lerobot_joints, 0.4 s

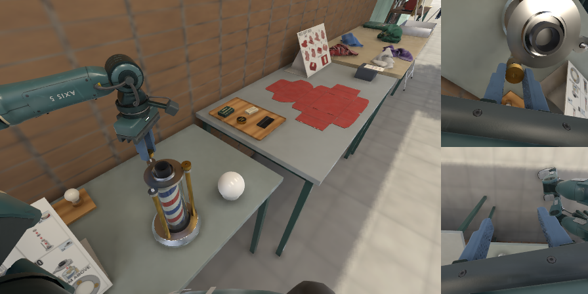R joints -1 140 5 124 -44 67 123, 330 -310 431, -1 0 -100, -100 9 1, 64. L joints 76 73 -74 110 -93 94 134, 410 360 297, -1 0 -100, -99 -14 1, 25. Torso joints 453. Base. Head 22 41. Camera 107 32 669, 70 28 -66, 38 -93 0
{"right_j1.pos": -1.3, "right_j2.pos": 140.1, "right_j3.pos": 5.2, "right_j4.pos": 124.4, "right_j5.pos": -44.4, "right_j6.pos": 66.5, "right_j7.pos": 122.6, "right_grip.pos": 58, "left_j1.pos": 76.2, "left_j2.pos": 73.0, "left_j3.pos": -74.4, "left_j4.pos": 109.5, "left_j5.pos": -92.7, "left_j6.pos": 93.9, "left_j7.pos": 134.1, "left_grip.pos": 23, "t1.pos": 453.2, "forward.pos": 0.0, "left.pos": 0.0, "turn_left.pos": 0.0, "pan.pos": 22.1, "tilt.pos": 41.3}

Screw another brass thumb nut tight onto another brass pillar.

{"right_j1.pos": -1.3, "right_j2.pos": 140.1, "right_j3.pos": 5.2, "right_j4.pos": 124.4, "right_j5.pos": -44.4, "right_j6.pos": 66.5, "right_j7.pos": 122.6, "right_grip.pos": 58, "left_j1.pos": 75.8, "left_j2.pos": 73.1, "left_j3.pos": -74.5, "left_j4.pos": 109.5, "left_j5.pos": -93.1, "left_j6.pos": 93.3, "left_j7.pos": 134.0, "left_grip.pos": 20, "t1.pos": 453.2, "forward.pos": 0.0, "left.pos": 0.0, "turn_left.pos": 0.0, "pan.pos": 22.1, "tilt.pos": 41.3}
